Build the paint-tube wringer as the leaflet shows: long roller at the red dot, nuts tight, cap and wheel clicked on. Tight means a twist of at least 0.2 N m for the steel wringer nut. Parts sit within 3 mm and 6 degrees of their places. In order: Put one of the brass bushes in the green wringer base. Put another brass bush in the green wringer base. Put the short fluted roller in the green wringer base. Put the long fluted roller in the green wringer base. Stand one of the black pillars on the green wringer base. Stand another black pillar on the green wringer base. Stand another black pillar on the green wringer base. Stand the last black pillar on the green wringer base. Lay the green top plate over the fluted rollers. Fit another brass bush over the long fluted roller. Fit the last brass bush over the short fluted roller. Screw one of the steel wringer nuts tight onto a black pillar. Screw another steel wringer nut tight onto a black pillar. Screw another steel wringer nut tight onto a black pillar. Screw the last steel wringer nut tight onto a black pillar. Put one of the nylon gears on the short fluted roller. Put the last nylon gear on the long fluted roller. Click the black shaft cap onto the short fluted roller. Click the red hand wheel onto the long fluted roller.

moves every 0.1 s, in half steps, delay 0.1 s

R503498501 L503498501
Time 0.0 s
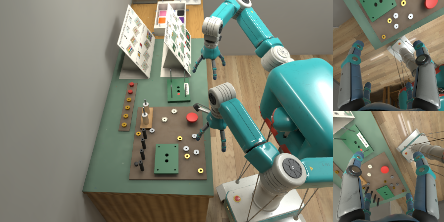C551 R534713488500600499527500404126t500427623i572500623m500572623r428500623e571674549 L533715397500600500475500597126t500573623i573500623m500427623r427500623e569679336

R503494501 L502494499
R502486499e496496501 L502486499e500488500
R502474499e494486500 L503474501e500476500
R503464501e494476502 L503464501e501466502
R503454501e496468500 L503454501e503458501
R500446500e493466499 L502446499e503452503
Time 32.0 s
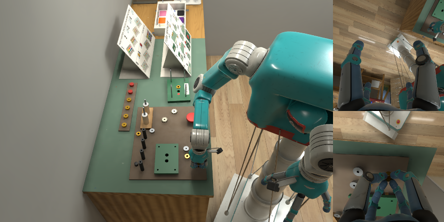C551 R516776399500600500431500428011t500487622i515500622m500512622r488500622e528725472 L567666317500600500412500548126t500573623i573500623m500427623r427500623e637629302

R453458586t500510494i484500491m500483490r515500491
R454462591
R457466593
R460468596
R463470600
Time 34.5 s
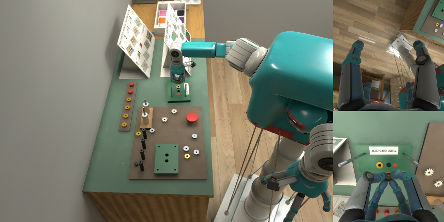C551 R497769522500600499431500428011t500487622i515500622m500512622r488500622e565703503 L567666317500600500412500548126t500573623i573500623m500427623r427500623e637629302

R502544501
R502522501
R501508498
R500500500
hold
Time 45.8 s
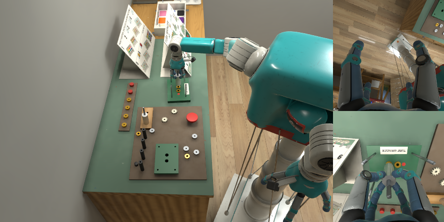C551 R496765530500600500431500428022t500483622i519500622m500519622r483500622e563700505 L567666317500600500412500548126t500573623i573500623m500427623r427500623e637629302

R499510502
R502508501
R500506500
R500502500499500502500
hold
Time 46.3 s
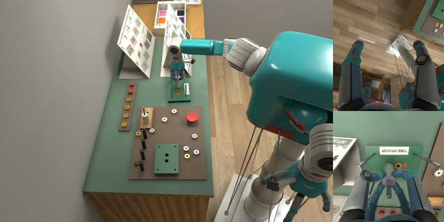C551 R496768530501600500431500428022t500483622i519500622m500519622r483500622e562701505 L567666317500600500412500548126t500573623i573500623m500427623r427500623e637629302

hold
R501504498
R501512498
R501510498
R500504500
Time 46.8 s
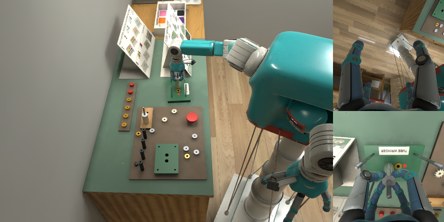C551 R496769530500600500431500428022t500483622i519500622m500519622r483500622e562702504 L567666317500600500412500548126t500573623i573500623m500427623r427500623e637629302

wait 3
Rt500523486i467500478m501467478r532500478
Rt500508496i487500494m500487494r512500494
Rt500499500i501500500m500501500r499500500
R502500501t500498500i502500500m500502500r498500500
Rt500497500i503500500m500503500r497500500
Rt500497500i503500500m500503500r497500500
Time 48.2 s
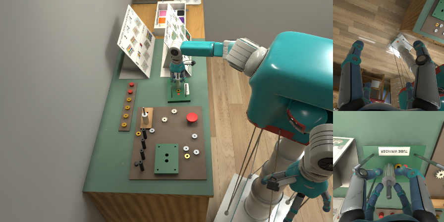C551 R496770530500600500431500428039t500474623i526500623m500527623r474500623e562702504 L567666317500600500412500548126t500573623i573500623m500427623r427500623e637629302

hold
R500484500
R500468500
R500446500
R499430497e508488506
R491420487e502498501
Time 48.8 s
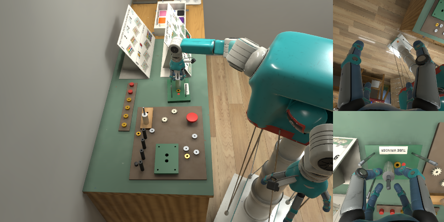C551 R496764530500600500431500428040t500474623i526500623m500527623r473500623e564700505 L567666317500600500412500548126t500573623i573500623m500427623r427500623e637629302

R478422468e492496503
R463432446e480494506
R453446430500502500500
R446458418e456498504
R442466411e446498502
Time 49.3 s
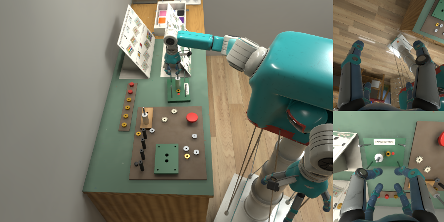C551 R489746519499600500430500428040t500474623i526500623m500527623r473500623e560699506 L567666317500600500412500548126t500573623i573500623m500427623r427500623e637629302

R441474409500502500500e439506494
R441478409e432514486
R441484409e428502489
R439488408e425482496
R437494407500502500500e421480490
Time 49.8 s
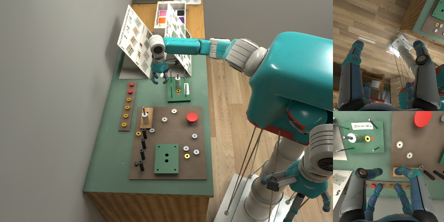C551 R473739495500600500429500429040t500474623i526500623m500527623r473500623e544700505 L567666317500600500412500548126t500573623i573500623m500427623r427500623e637629302

R439500408e419480485
R441508409e421486476
R446516416499502502500e428484475
R457524436e446494475
R473530459e465506475
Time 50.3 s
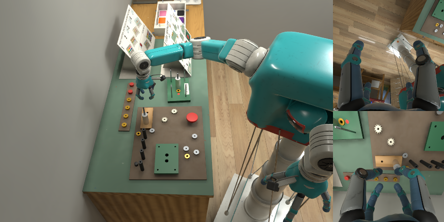C551 R457741470500600500428500430040t500474623i526500623m500527623r473500623e523694500 L567666317500600500412500548126t500573623i573500623m500427623r427500623e637629302

R487530481
R496524494
R502512501
R501502503
hold
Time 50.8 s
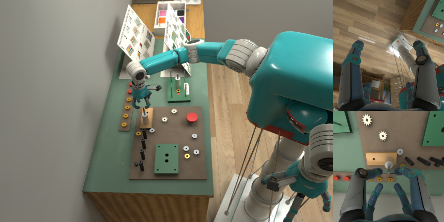C551 R453747464500600500428500430040t500474623i526500623m500527623r473500623e518696497 L567666317500600500412500548126t500573623i573500623m500427623r427500623e637629302

hold
hold
R502510501
R500526500
R499544502
R499556502
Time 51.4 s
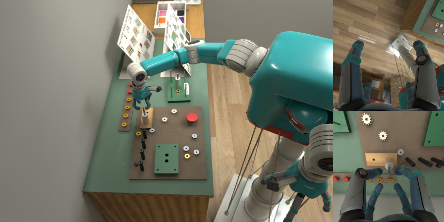C551 R453750465500600500428500430040t500474623i526500623m500527623r473500623e519697496 L567666317500600500412500548126t500573623i573500623m500427623r427500623e637629302

R501562503
R502558501
R502548501
R502534501
R500518500
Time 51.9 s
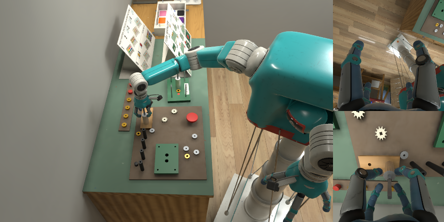C551 R453766465500600500428500430040t500474623i526500623m500527623r473500623e520703493 L567666317500600500412500548126t500573623i573500623m500427623r427500623e637629302

R502508501
R500502500
hold
R500498500
hold
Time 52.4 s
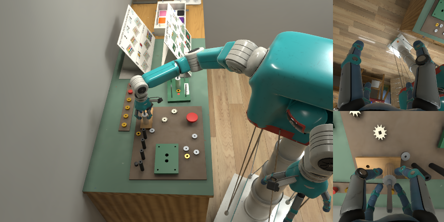C551 R453769465499600500428500431040t500474623i526500623m500527623r473500623e520704492 L567666317500600500412500548126t500573623i573500623m500427623r427500623e637629302

Rt500503500i497500500m500497500r503500500
Ri496500500m500496500r504500500
Rt500504500i496500500
Rt500503500i496500500m500496500r504500500
Rt500503500i496500500m500496500r504500500
Rt500503500i495500500m500496500r504500500
Rt500503500i501500500m500496500r504500500
Rt500504501m500501500r504500500
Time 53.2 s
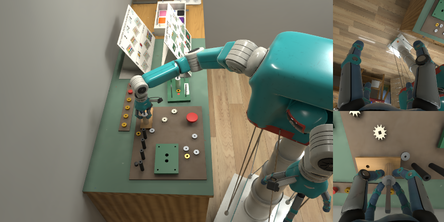C551 R453769465499600500428500431029t500479622i522500623m500522623r479500623e520704492 L567666317500600500412500548126t500573623i573500623m500427623r427500623e637629302

Rt500499500i497500499m500498499r501500499
Rt500511494i478500490m500481490r517500491
Rt500520487i466500479m500468480r528500481
Rt500521487i467500478m500469480r529500481
Ri467500478m500469480r529500481
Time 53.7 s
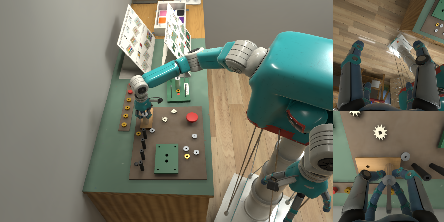C551 R453769465500600500428500431025t500481622i520500623m500520622r482500622e520704492 L567666317500600500412500548126t500573623i573500623m500427623r427500623e637629302

R501488503t500520488i466500477m500468479r529500481
R501478503t500521488i465500476m501467478r529500480
R502462501t500521487i465500475m501467477r530500479
R503446503i464500474m501466476
R513432519t500524484i461500470m501463472r534500475
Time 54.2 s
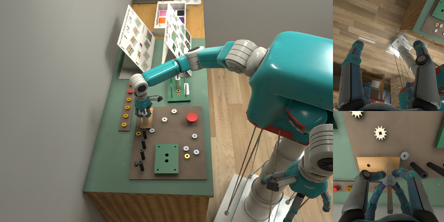C551 R453766465499600500428499430023t500483621i520500623m500519622r483500621e520703493 L567666317500600500412500548126t500573623i573500623m500427623r427500623e637629302

R530428536t500526481i459500465m501460467r536500470
R543430555m501460467
R552438568499498497500m501460468r536500471
R560448576t500526482m501460467
R561456577500498500500
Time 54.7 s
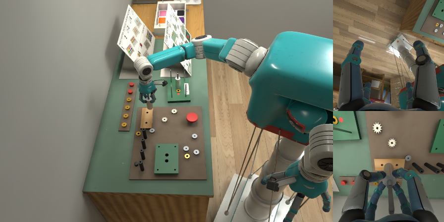C551 R462748476500600500429500430022t500483621i520500622m500519622r484500621e529694503 L567666317500600500412500548126t500573623i573500623m500427623r427500623e637629302

R564462580500498500500m501460467
R563466582m501460467e578492521
R563474584i459501465m501460467e579506510
R564482585500498500500i459501465m502460467r535501471e578502507
R566488586i459501465m502460467r535501472e571506500
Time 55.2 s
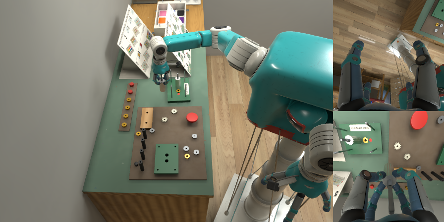C551 R478739497500600500429499429022t500483621i520500622m500519622r484500621e549689511 L567666317500600500412500548126t500573623i573500623m500427623r427500623e637629302

R565498583500498500500i459501465m502460467r535501472e567510494
R560516576i459501465m502460467r535501472e556524484
R551534566501498498500i459501465m502460467r535501472e543526483
R532560541i459501465m502460467r535501472
R515578520i459501465m502460467r535501472e507544475
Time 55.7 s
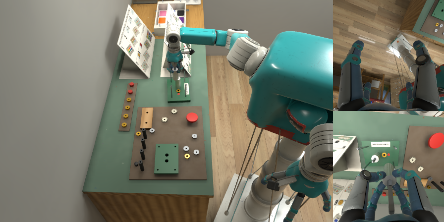C551 R495742518500600500431499428022t500483621i520500622m500519622r484500621e566693509 L567666317500600500412500548126t500573623i573500623m500427623r427500623e637629302

R504582506i459501465m502460467r535501472e496558465
R500576500i459501464m502460467r535501472e495548469
R500554500t501525482i459501464m502460467r535501472
R500532500t501525482i458501464m502460467r535501472
R500514500i459501464m503460466r535501472
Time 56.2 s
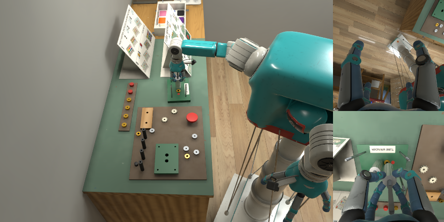C551 R496762521500600500431500428022t500483621i520500622m500519622r484500621e566704502 L567666317500600500412500548126t500573623i573500623m500427623r427500623e637629302

Ri458501464m503460466r535501472
Rt501525483i458501464m503460467r535501473
Rt501525483i458501464m503460467r535501473
Rt501525483i458501464m503460467r535501473
Rt501525483i458501464m503460467r535502473
Rt501525483i458501464m503460467r535502473
Rt501525483i458501463m503460466r535502473
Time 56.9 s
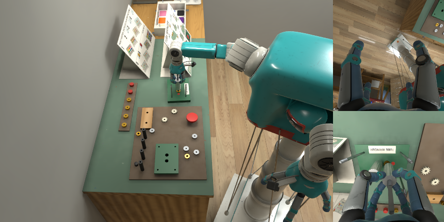C551 R496764520500600500431500428022t500483621i520500622m500519622r484500621e566704502 L567666317500600500412500548126t500573623i573500623m500427623r427500623e637629302

Rt501525483i458501463m503460466r535502473
R499500506498500499500t501525483i458501463m503460466r535502473
R499502511496500498500t501525483i458501463m503460466r535502473
R499506511496500498500t501525483i458501463m503460466r535502474
R500512509496500498500t501525483i458501463m503460466r534502474
R500512504t501525483i458501463m503460466r534502474
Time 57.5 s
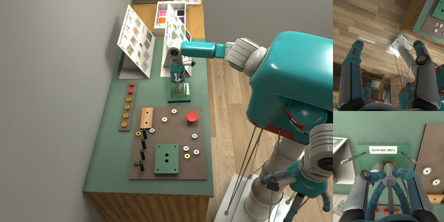C551 R496765522501600498431500428022t500483621i520500622m500519622r484500621e564704502 L567666317500600500412500548126t500573623i573500623m500427623r427500623e637629302

R500510500t501525483i458502463m503460466r534502474
R500506500t501525483i458502462m503460466r534502474
R502504501t501525483i458502462m503460466r534502474
Rt501525483i458502462m503460465r534502474
Rt501525483i458502462m503460465r534502474
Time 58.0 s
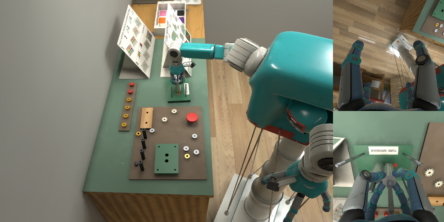C551 R496768523501600497431499428022t500483621i520500622m500519622r483500621e563705502 L567666317500600500412500548126t500573623i573500623m500427623r427500623e637629302

R500498500t501525483i458502462m503460465r534502474
Rt501525483i458502462m503460465r534502474
R500498500t501525483i458502462m503460465r534502474
R500504500t501525483i458502462m503460465r534502474
R500510500t501525483i458502462m503460465r534502474
R502510501t501525484i458502463m503460465r534502475
Rt501525484i458502463m503459465r534502475
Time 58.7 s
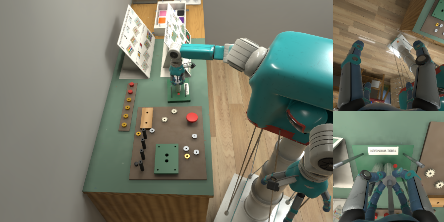C551 R496769522502600497431499428022t500483621i520500622m500519622r483500621e563706501 L567666317500600500412500548126t500573623i573500623m500427623r427500623e637629302

R500500500t501525484i458502463m504460465r534502475
Rt501525483i458502462m504460465r534502475
Rt501525483i458502462m504460465r533502475
Rt501525483i458502463m504460465r533502475
R500502500t501519488i465502475m502466476r527502483
Rt500507497i486501494m502487494r510501496
Rt500499500i501500500m500501500r499500500
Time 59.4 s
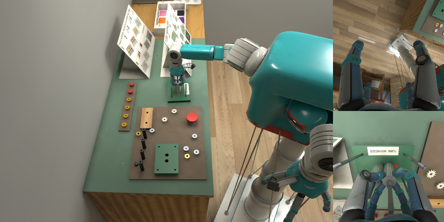C551 R496770522501600497431499428023t500483621i520500622m500519622r483500621e563706501 L567666317500600500412500548126t500573623i573500623m500427623r427500623e637629302

Rt500498500i502500500m500502500r498500500
Rt500497500i502500500m500503500r497500500
Rt500496500i503500500m500503500r497500500
Rt500492501i506500500m500506501r492500501
Rt500491501
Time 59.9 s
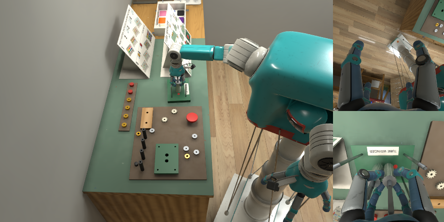C551 R496771522502600497431499428032t500478622i524500623m500523622r479500622e563706501 L567666317500600500412500548126t500573623i573500623m500427623r427500623e637629302

Rt500494501r494500501
Rt500498501i501500500
hold
Rm500501500r499500500
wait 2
R499484502t500505500i495500500m500495500r504500500
